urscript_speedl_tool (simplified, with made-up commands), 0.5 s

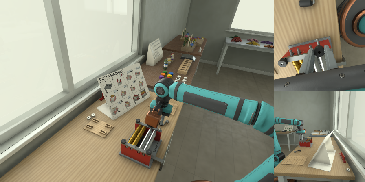R 159 607 667, 0 100 0, 90 0 -44, 24. Base. Camera 740, 3 53 85, 100 -6 0

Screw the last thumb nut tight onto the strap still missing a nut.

speedl(in_tool([-0.037, 0.024, 0.016, 0.01, -0.01, -0.37]), a=5)
rq_move(255)
set_base([0.000, 0.000, 0.000])
